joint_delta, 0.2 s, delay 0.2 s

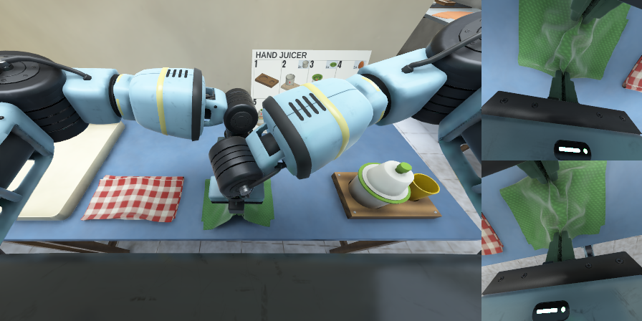R joints 131 8 -109 120 -93 71 -68, 352 8 81, 11 0 -99, -2 -100 0, 4. L joints 123 13 -105 96 99 -77 -99, 450 4 79, -8 0 -100, 0 100 0, 3. Torso joints 400. Base. Head 0 54. Camera 190 0 494, 59 0 -81, 0 -100 0

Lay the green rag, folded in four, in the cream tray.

R582569577538615551450502 L565468563464580427493498 B500500500 E499500
